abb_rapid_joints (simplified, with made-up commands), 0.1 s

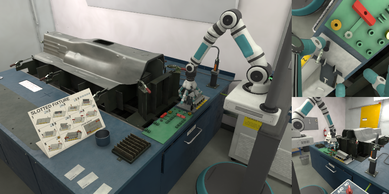R joints -1 32 122 -2 25 16, 494 2 140, 1 -2 -100, 97 -24 1, 83, tips 0 -50 147, 112 -37 130, 29 40 146, -29 40 147, -111 -36 130. Torso joints 744. Base. Camera -166 1357 996, 54 -68 -50, -78 -62 0
MoveAbsJ [-0.8,32.0,122.3,-2.2,25.3,16.3], v10, fine, tool0;
g_MoveTo 83.0;
Set_thumb [0.0,-49.8,146.7];
Set_index [112.4,-36.6,129.6];
Set_middle [29.3,39.9,146.2];
Set_ring [-28.9,39.9,146.5];
Set_little [-111.5,-36.3,130.5];
Set_torso [743.6];
Set_base [0.0,0.0,0.0];

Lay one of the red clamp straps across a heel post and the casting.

MoveAbsJ [-7.9,31.4,123.2,-0.8,25.0,25.2], v400, fine, tool0;
g_MoveTo 83.6;
Set_thumb [0.0,-50.0,146.7];
Set_index [112.3,-36.7,129.6];
Set_middle [29.4,40.2,146.3];
Set_ring [-29.1,40.2,146.5];
Set_little [-113.7,-37.0,128.2];
Set_base [-0.1,0.0,0.0];
